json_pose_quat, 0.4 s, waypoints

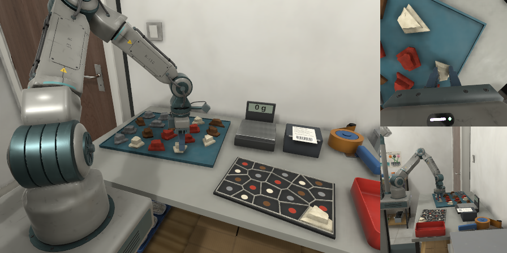R 475 -72 40, -1 1 -100, -88 -48 0, 25. Base. Camera -179 -363 455, 84 33 -43, 36 -93 -1
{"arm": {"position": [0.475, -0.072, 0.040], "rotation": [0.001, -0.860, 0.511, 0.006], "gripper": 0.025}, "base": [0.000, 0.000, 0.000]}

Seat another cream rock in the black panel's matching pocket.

{"arm": {"position": [0.451, -0.114, 0.064], "rotation": [0.000, -0.945, 0.328, 0.006], "gripper": 0.000}}
